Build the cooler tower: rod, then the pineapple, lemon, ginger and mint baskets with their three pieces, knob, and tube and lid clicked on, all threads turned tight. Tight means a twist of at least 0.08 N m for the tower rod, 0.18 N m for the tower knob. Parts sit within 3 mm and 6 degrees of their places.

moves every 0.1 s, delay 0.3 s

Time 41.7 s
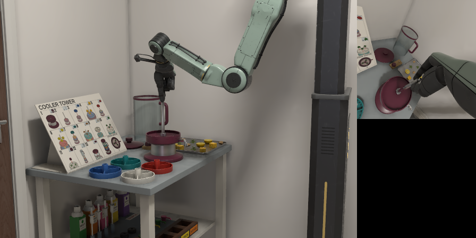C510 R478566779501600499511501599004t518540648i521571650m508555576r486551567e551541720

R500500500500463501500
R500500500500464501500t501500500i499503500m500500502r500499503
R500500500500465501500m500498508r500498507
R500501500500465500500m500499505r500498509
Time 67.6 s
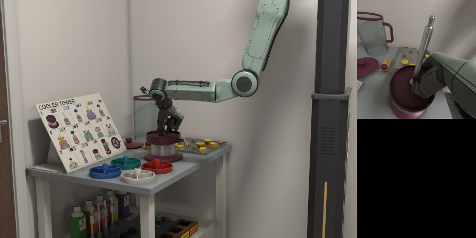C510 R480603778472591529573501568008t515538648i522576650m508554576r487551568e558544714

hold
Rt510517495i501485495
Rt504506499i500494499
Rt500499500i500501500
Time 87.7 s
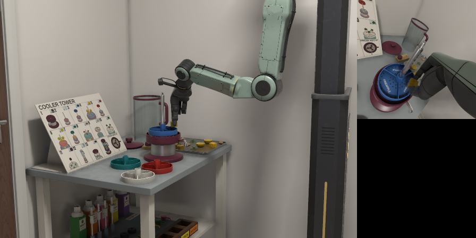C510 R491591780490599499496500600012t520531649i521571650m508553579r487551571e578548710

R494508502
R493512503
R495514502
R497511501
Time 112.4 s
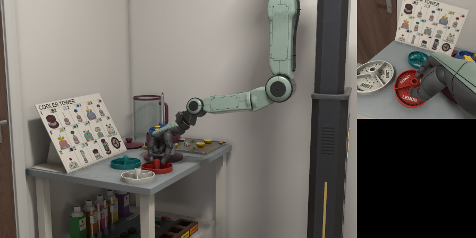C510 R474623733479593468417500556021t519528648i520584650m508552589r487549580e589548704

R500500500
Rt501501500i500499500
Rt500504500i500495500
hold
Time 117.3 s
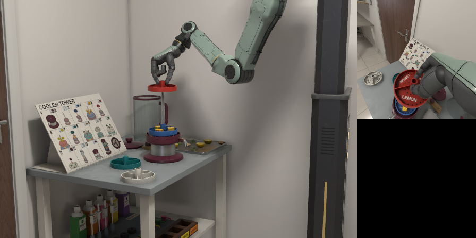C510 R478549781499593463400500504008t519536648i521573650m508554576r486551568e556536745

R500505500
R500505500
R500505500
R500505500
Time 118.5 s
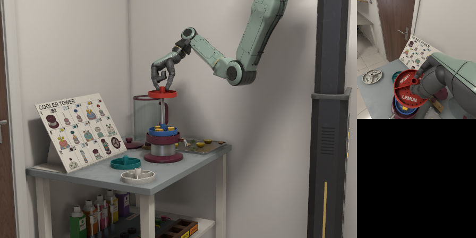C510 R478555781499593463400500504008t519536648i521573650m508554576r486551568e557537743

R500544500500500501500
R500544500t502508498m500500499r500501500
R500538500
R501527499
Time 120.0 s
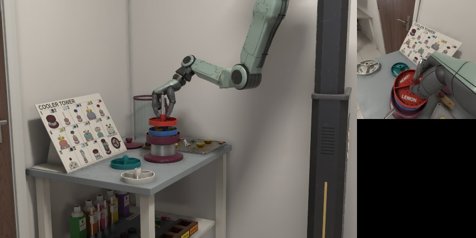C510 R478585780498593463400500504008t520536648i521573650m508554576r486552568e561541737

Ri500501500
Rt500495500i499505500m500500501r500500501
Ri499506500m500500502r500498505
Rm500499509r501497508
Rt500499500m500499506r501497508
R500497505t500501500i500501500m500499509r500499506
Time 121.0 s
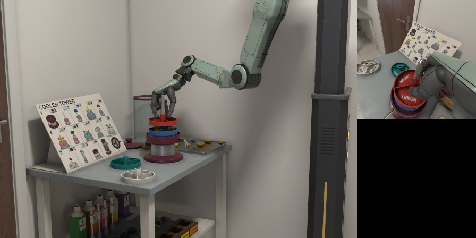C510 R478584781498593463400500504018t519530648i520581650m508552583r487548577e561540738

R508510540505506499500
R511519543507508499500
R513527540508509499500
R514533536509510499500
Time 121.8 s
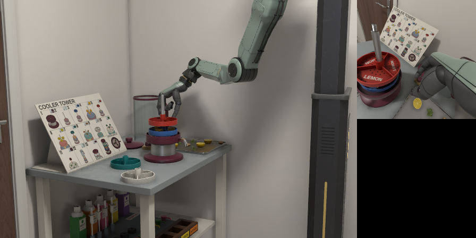C510 R484593812495597475402500520017t519531648i520582650m508552589r486549580e560535750

R508531520506506498500
R505521513505504499500
R502511505
hold
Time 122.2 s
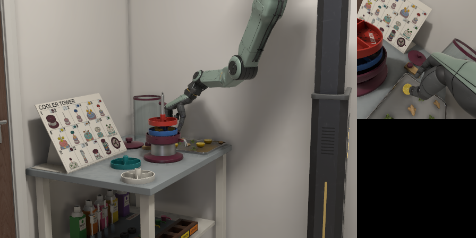C510 R490610826495599486405500533017t519531648i520582650m508552589r486549580e560533755

hold
hold
hold
R499504496t500496500i499503500
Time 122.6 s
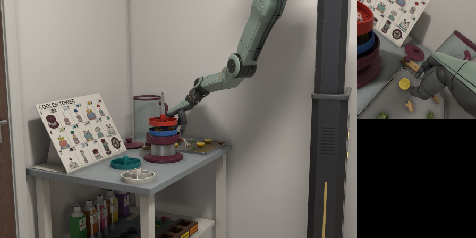C510 R491616830496599490407500536017t519531648i520582650m508552589r486549580e560531757

R498507493t500493500i499507500
R497508491t500490500i499510500
R497509491
R497511492
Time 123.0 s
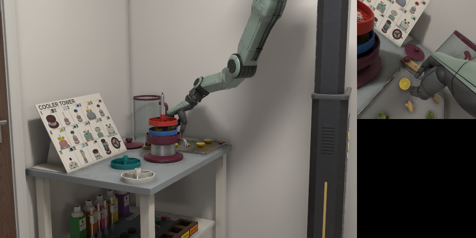C510 R491616829496599490407500536018t519530648i520582650m508552589r486549580e560532756

R498513494
R499515497500500499500
R500514499
R500508500
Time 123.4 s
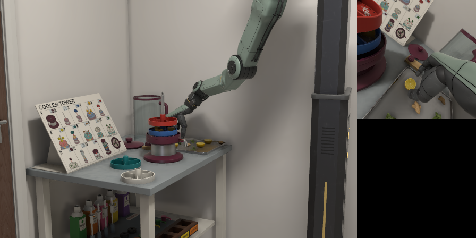C510 R490621826496599490407500536032t519521648i519592650m508552589r486549580e560533754

hold
hold
hold
Rt500503500i500497500
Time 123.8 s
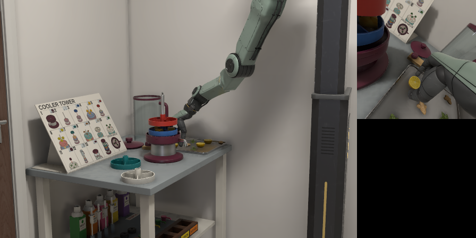C510 R489626825497599490407500536032t519521648i519592650m508552589r486549580e558531757

Rt500506500i500494500
hold
Rt500504500i500494500
Rt500503500i501494500
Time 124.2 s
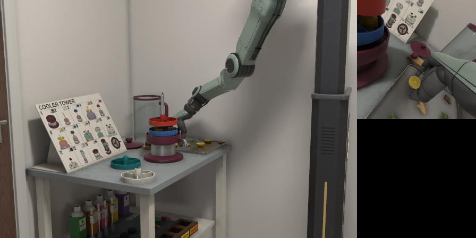C510 R489626825497599490407500536032t519521648i519592650m508552589r486549580e558531757

Rt500503500i501494500
Rt500499500i500498499
Rt500504500i500495499m500500499r500500499
R500499500t500505499i500494499m500499496r500500496
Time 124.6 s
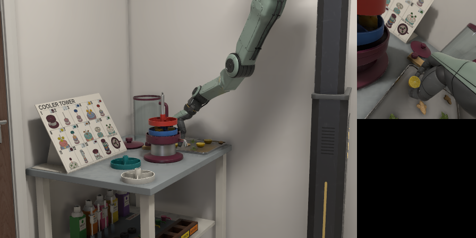C510 R489626825497599490407500536023t519526649i520585650m508552589r486549580e558531757

R500492500t501507499
R499483499500499500500t501507499i501494499m500500496r500500496
R497475496500496500500m500500496r500500497
R495470491500491500500m500500496r500500497
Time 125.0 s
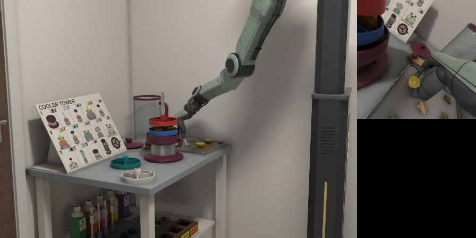C510 R489626825497599490407500536022t519526649i520582650m508552588r486549579e558531757

R492461483500485500500m500500496r500501497
R488454477499479500500
R486452474499475500500m500501498r500501498
R485453474499473500500
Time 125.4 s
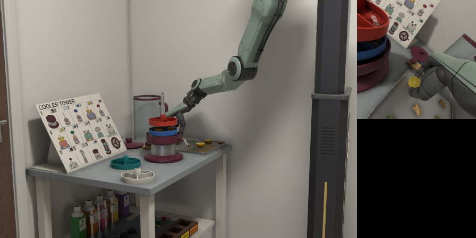C510 R488616823497600491404500529020t520527649i520582650m508552583r486549574e560534752

R484454472499472500500
R482457469498473500500
R479464464498474500500
R477474461499476500500
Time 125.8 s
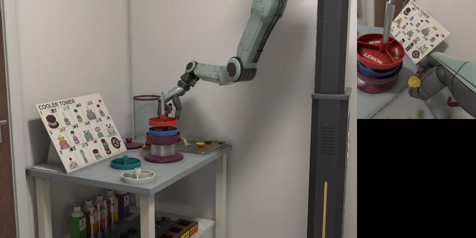C510 R483595812501600491400500494021t520527649i520582650m508553580r486550571e558534751

R480490466499482500500
R486504475499488500500
R493507486499494500500
R498503496499498500500
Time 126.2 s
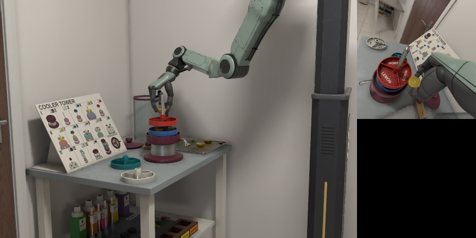C510 R475579796504600492410500456021t520527649i520582650m508553580r486550571e550531751

R500501500
hold
hold
hold
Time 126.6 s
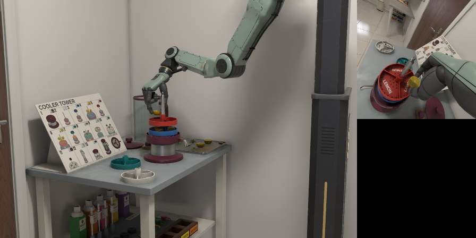C510 R471581789506600492416500446021t520527649i520582650m508553580r486550571e547530750

hold
R502506496
R504511493
R504514493
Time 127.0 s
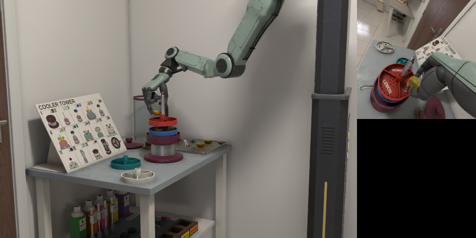C510 R471581789505599491416500446021t520527649i520582650m508553580r486550571e547530750

R502513496
R501509498
R500504500
R500501500
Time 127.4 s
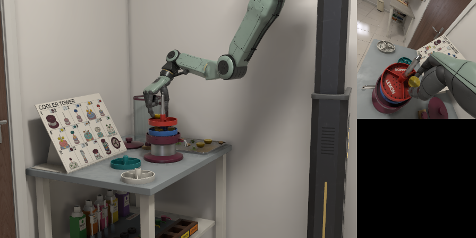C510 R473585787505599491416500446021t520527649i520582650m508553580r486550571e549532748

hold
hold
hold
Rt501505499i500496499r500501499
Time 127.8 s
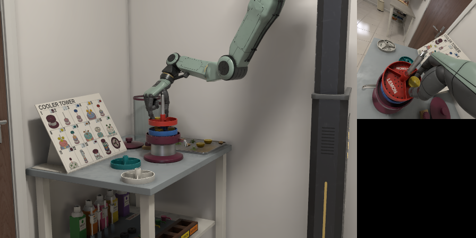C510 R473588787505599491416500446021t520527649i520582650m508553580r486550571e549532748

Rt500502500i500499500r500500499
Rt500499500i500501500r500499500
R500500500r500499501
Rt500499500i500501500
Rt500499500
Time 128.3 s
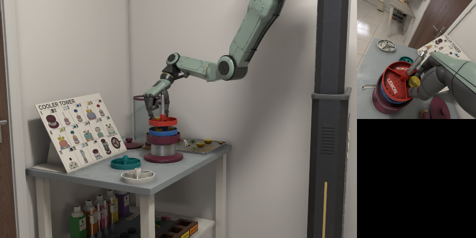C510 R473588787505599491416500446022t520527649i520583650m508553580r486550570e549532748

Rt500497500i500503500
Rt500495500i500506500m500500503r500500502
Rt500497500i500505500m500499506r500499505
Rt500499500m500500507r500499506
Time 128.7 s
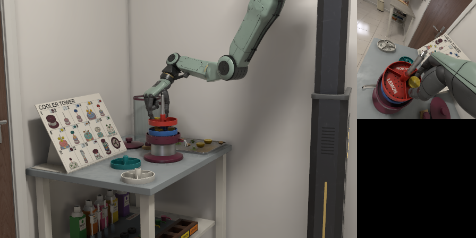C510 R473588787505599491416500446024t520525649i520584650m508553580r486549571e549532748

R500498500t500501500m499500506r500499506
R500489500m499500504
R501480502
R509483509501503501500
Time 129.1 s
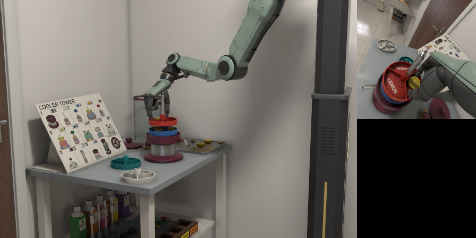C510 R473588787505599491416500446029t520522649i520589650m508552586r486548577e549532748

R519491520503506502500m500500501
R530499531505510502500
R537503540508514503500
R541507543510516504500
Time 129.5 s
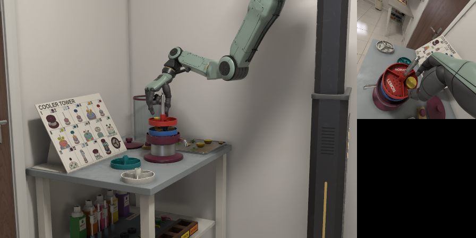C510 R475581790504600493414500449029t520523649i520590650m508552589r486548579e550533748

R541510544511518503500
R541515543512519502500
R540519541513519502500
R539525538514520501500r500500501
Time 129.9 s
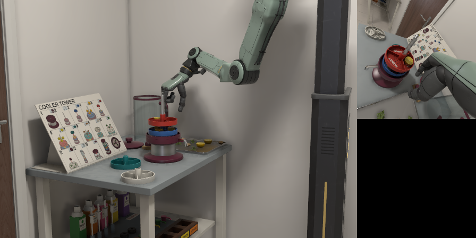C510 R491583808498600505405500469029t520523649i520590650m508552589r486548579e561537747

R539530535514520499500
R538534533513519499500
R536535533513519498500
R535535533512517497500
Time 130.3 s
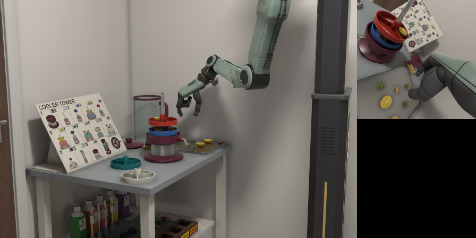C510 R509592827500597524400500499029t520523649i520590650m508552589r486548580e571541741

R534534531511515497500
R527530524508511497500
R519524516506507498500
R509514508504504499500
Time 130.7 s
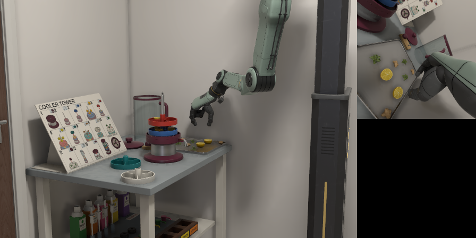C510 R526607843510592538404500526029t520523649i520590650m508552589r486548580e575543736

R503505502502502499500
hold
hold
R499501500
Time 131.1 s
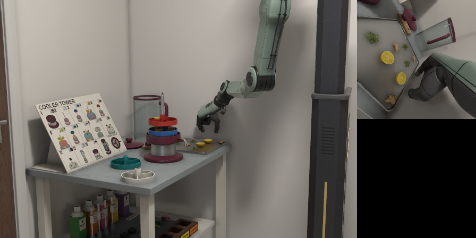C510 R533616850516589543407500536029t520523649i520590650m508552589r486548580e576543738

hold
R499502499t500499500i500501500
R496510491t500497500i500502500
R493519484
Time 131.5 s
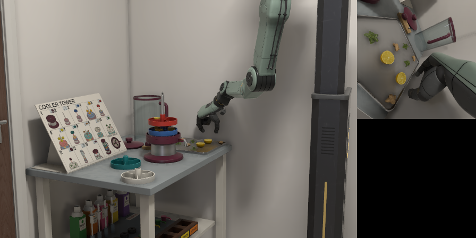C510 R533616850517588544407500536029t520523649i520590650m508552589r486548580e576543737

R495523486
R498521494i499501500
R499513499
hold
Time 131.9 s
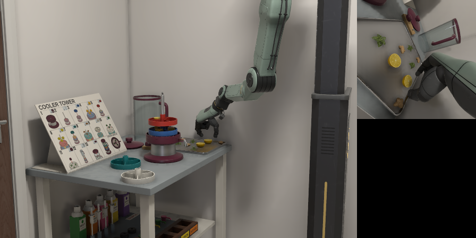C510 R531622845517588544407500536032t520520649i520591650m508552589r486548580e576544735

hold
hold
hold
hold
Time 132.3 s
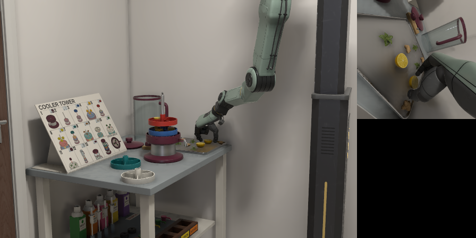C510 R531626845517588544407500536033t520520649i519592650m508552589r486548580e576543736

Rt500504500i500495500
Rt500506500i500494500
Ri500494500
Rt500505500i501493500
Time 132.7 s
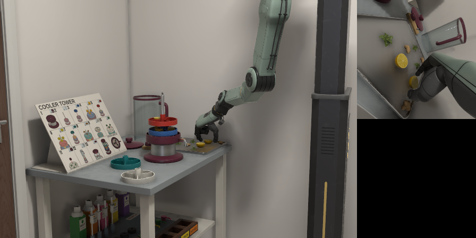C510 R531626845517588544407500536033t520520649i519592650m508552589r486548580e576543736

Rt500504500i501493500
Rt500504500i501493500
Rt500501499i500497499
Rt500505499i500494499m500500498r500500498
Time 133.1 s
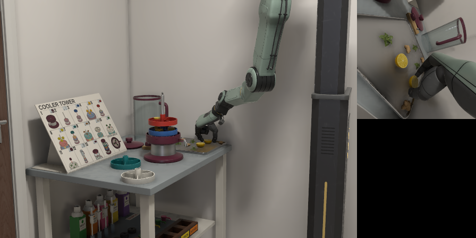C510 R531626844517588544407500536023t520526649i520585651m508552589r486548580e576543736

R500496500t500506498i500494498m500500496r500500496
R500487500t500507499
R498480495i501494499m500500496r500500496
R495477486m500500496r500500497
R490476475500501500500m500500496r500500497
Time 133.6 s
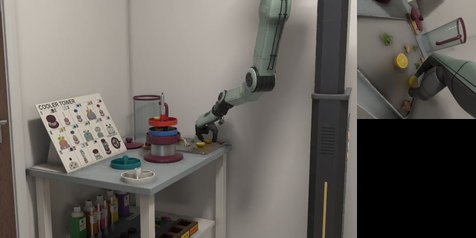C510 R531626845517588544407500536021t520527649i520582650m508552587r486548578e576544736

R485473465m500500496r500501497
R481470457500501500500
R480468453500502500500m500501498r500501498
R479468451500502500500
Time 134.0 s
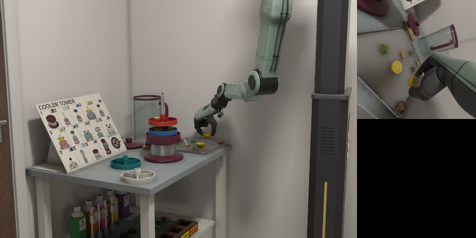C510 R528616838517588544407500536020t520527649i520581650m508552582r486548574e577546727

R479468451499502500500r500501498
R479468451499502500500
R478468451499502500500
R477468450499502500500
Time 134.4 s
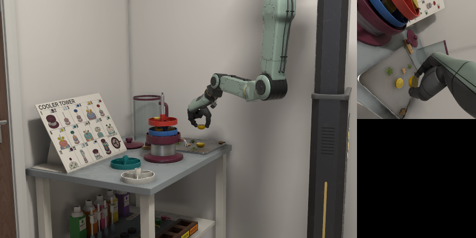C510 R520602818518588544408500539020t519527649i520581650m508553579r486549571e583548711

R476468451500502500500
R474468453500502500500
R472470455499502500500
R467474458
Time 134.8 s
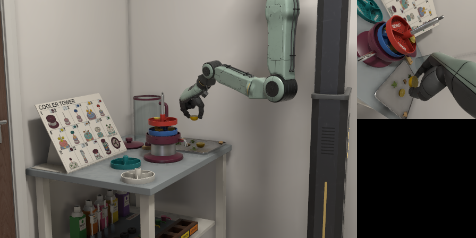C510 R511587796520588543409500542021t520527649i520581650m508553579r486550570e589548702

R458479463499501500500
R449487471499502500500
R444504485
R449518496
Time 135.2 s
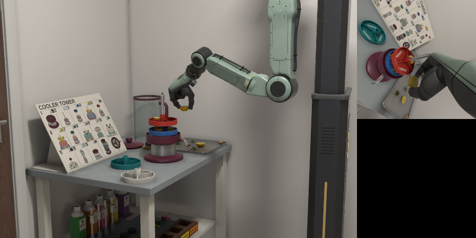C510 R499574775521588543410499544021t519527649i520581650m508553579r486550570e589548704

R466525501499500500500t501507499
R484524503
R495515502
hold
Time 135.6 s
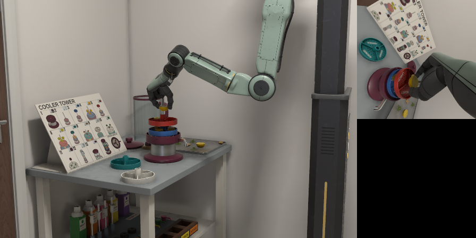C510 R477574767522588542411500546021t519527649i520581650m508553579r486550570e572547710

hold
R499501500
hold
hold
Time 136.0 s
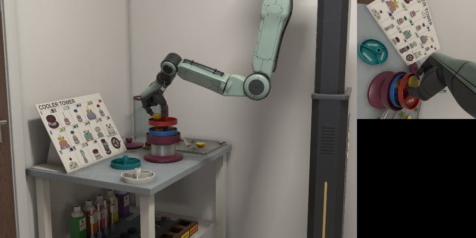C510 R473581768522588542412500547020t520528649i520581650m508553579r486550570e569547711

R503505503
R505511507
R504515507
R502514504
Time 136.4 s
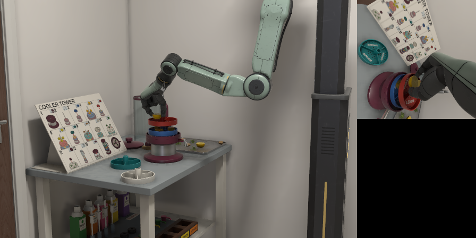C510 R472581768522588542411500546020t520528649i520581650m508553579r486550570e569547711

R501509501
R500503500
hold
hold
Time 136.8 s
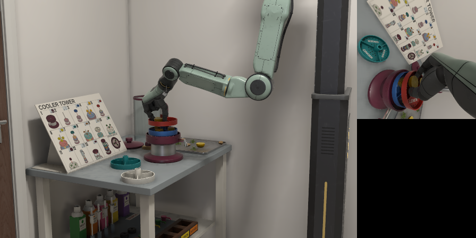C510 R474587770522588541411500546020t520528649i520581650m508553579r486550570e571547711

Rt501504499i500496499
Rt500501500i500498500
Rt500499500i500501500
R500500500
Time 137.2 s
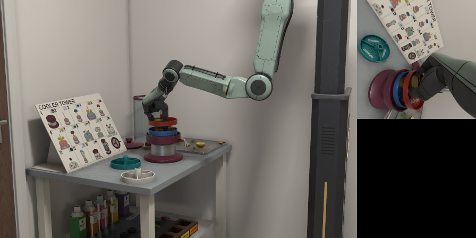C510 R474588770522588542411500546020t520528649i520581650m508553579r486550570e571547711

Rt500499500i500501500
Rt500499500i500501500
Rt500497500i500503500
Rt500495500i500507500m500500503r500499503
Rt499496500i499505500m500499506r500499506
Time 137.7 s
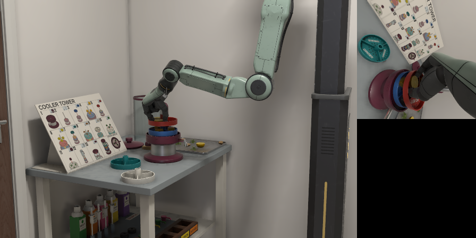C510 R474588770522588542411500546023t520526649i520583650m508553579r486550570e571547711

Rt499499500m500500507r500499507
R500498500m500500506r500499506
R500489500t500501500m500500503r500499504
R501480498m500500503
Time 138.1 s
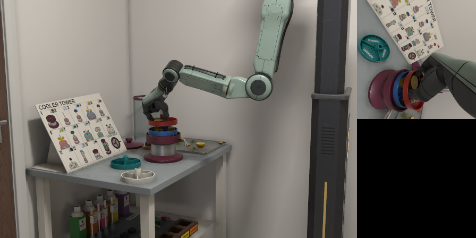C510 R474588770522588542411500546029t520522649i520589651m508553582r486549573e571547711

R508479491499501501500
R517483483497503501500r500500501
R531487480495505502500
R542492483494506503500
